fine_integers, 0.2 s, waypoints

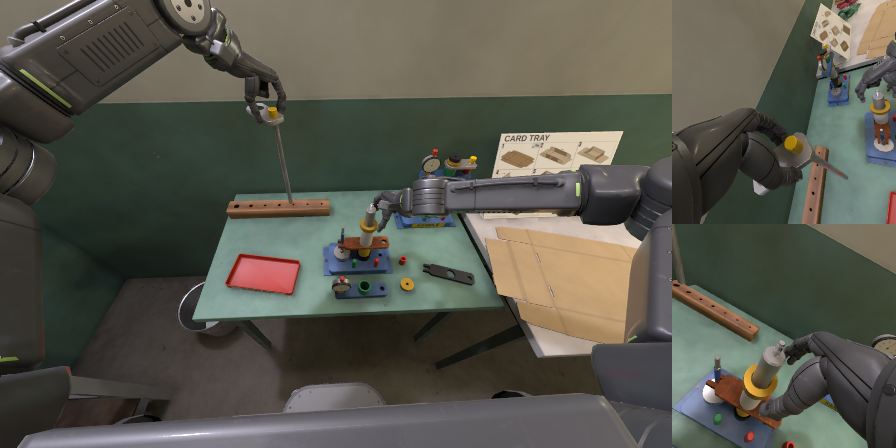R 534 -139 224, 1 29 -96, 100 -1 1, 64, tips 13 1 105, 20 78 106, 5 77 105, -8 34 56, -17 33 50. L 625 112 470, -1 0 -100, -70 72 0, 35, tips 12 -14 104, 19 -61 105, 6 -62 105, -8 -36 47, -18 -35 43. Base. Head -3 50. Camera 133 -3 688, 64 -3 -77, -5 -100 0
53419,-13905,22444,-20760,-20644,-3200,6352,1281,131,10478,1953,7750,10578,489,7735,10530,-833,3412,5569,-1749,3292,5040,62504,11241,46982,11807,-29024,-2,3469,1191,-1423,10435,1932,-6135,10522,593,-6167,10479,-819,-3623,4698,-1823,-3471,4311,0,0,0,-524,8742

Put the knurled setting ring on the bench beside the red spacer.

53440,-13505,22444,-20771,-20647,-3249,6385,1298,131,10458,1950,7728,10603,490,7754,10531,-843,3350,5551,-1724,3290,5049,62444,11187,47240,11938,-28985,10,2047,1623,-5227,8931,1784,-4245,9972,426,-4217,9688,-843,-3475,4756,-1750,-3374,4396,-4,-9,-1,-513,8744
